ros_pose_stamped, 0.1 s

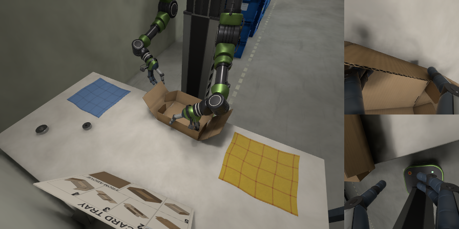R 318 -68 66, 10 42 -90, -9 -90 -42, 65, tips 0 -42 145, 12 40 146, -12 40 146. L 521 239 40, 12 -30 -95, 35 -88 32, 113, tips 0 65 145, 12 -64 147, -12 -67 146. Base. Camera 947 469 693, -54 -37 -76, -55 83 -2
right_pose: {position: {x: 0.3180, y: -0.0680, z: 0.0662}, orientation: {x: -0.974, y: 0.053, z: -0.039, w: 0.215}}
right_gripper: {position: 0.0649}
right_thumb: {thumb_x: 0.0000, thumb_y: -0.0420, thumb_z: 0.1452}
right_index: {index_x: 0.0115, index_y: 0.0400, index_z: 0.1461}
right_middle: {middle_x: -0.0115, middle_y: 0.0401, middle_z: 0.1462}
left_pose: {position: {x: 0.5212, y: 0.2391, z: 0.0397}, orientation: {x: 0.969, y: 0.184, z: 0.032, w: 0.160}}
left_gripper: {position: 0.1133}
left_thumb: {thumb_x: 0.0000, thumb_y: 0.0648, thumb_z: 0.1450}
left_index: {index_x: 0.0115, index_y: -0.0641, index_z: 0.1466}
left_middle: {middle_x: -0.0115, middle_y: -0.0671, middle_z: 0.1458}
base: {forward: 0.0000, left: 0.0000, turn_left: 0.000}

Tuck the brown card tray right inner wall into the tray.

right_pose: {position: {x: 0.3574, y: -0.0807, z: 0.0681}, orientation: {x: -0.973, y: 0.029, z: -0.019, w: 0.230}}
right_gripper: {position: 0.0653}
right_thumb: {thumb_x: 0.0000, thumb_y: -0.0421, thumb_z: 0.1452}
right_index: {index_x: 0.0115, index_y: 0.0404, index_z: 0.1461}
right_middle: {middle_x: -0.0115, middle_y: 0.0399, middle_z: 0.1462}
left_pose: {position: {x: 0.5187, y: 0.2345, z: 0.0310}, orientation: {x: 0.966, y: 0.181, z: 0.035, w: 0.183}}
left_gripper: {position: 0.0978}
left_thumb: {thumb_x: 0.0000, thumb_y: 0.0636, thumb_z: 0.1456}
left_index: {index_x: 0.0115, index_y: -0.0673, index_z: 0.1458}
left_middle: {middle_x: -0.0115, middle_y: -0.0484, middle_z: 0.1497}
base: {forward: 0.0000, left: -0.0001, turn_left: 0.000}
